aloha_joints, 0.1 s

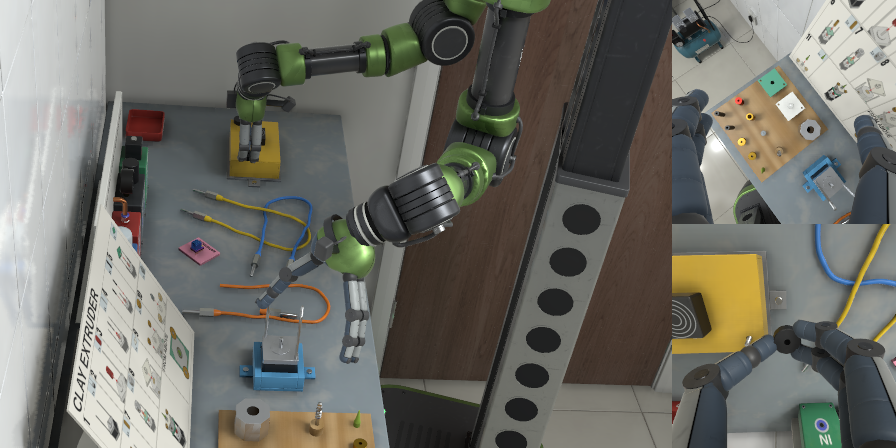R joints -26 12 72 -39 -89 -82, 512 -80 82, -1 2 -100, -36 93 2, 12, tips 0 -14 143, 12 16 146, -12 13 145. L joints 80 -12 127 47 -92 74, 249 584 284, 23 51 -83, 91 -42 0, 126, tips 0 75 145, 12 -74 147, -12 -74 147. Torso joints 845. Base. Camera 91 1661 1281, 10 -79 -60, -97 -21 12
[1.392, -0.217, 2.216, 0.819, -1.606, 1.297, 1.00, 0.000, 0.075, 0.145, 0.012, -0.074, 0.147, -0.012, -0.074, 0.147, -0.459, 0.216, 1.256, -0.673, -1.551, -1.434, 0.09, 0.000, -0.014, 0.143, 0.012, 0.016, 0.146, -0.012, 0.013, 0.145, 0.845, 0.000, 0.000, 0.000]

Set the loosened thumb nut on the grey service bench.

[1.392, -0.217, 2.217, 0.819, -1.606, 1.297, 1.00, 0.000, 0.075, 0.145, 0.012, -0.074, 0.147, -0.012, -0.074, 0.147, -0.477, 0.323, 1.070, -0.535, -1.816, -0.906, 0.00, 0.000, 0.019, 0.123, 0.012, -0.017, 0.128, -0.012, -0.015, 0.130, 0.845, 0.000, 0.000, 0.000]
